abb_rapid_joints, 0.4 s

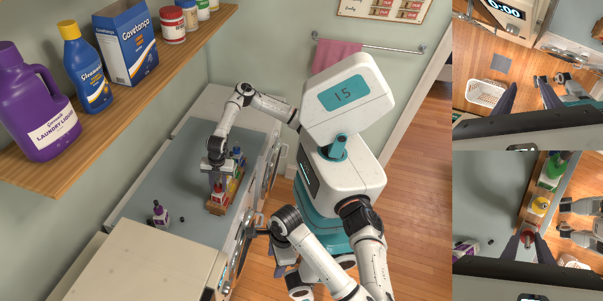R joints 111 29 -106 97 -72 83 -10, 463 -115 143, 1 1 -100, -96 27 0, 38. L joints 122 67 -92 124 -64 105 -120, 327 278 239, 0 0 -100, 0 -100 0, 60. Torso joints 361. Base. Camera 517 631 1121, -9 -70 -71, -99 14 -1
T_ROB_R: MoveAbsJ [111.2,29.3,-105.9,96.9,-72.3,82.5,-10.1], vmax, fine, tool0;
T_ROB_R: g_MoveTo 37.8;
T_ROB_L: MoveAbsJ [122.4,67.0,-92.3,123.9,-63.6,105.3,-119.6], vmax, fine, tool0;
T_ROB_L: g_MoveTo 59.7;
Set_torso [361.0];
Set_base [0.0,0.0,0.0];

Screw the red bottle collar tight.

T_ROB_R: MoveAbsJ [113.7,28.5,-109.2,96.8,-70.0,80.8,13.7], vmax, fine, tool0;
T_ROB_R: g_MoveTo 31.0;
Set_base [0.0,-0.1,0.0];
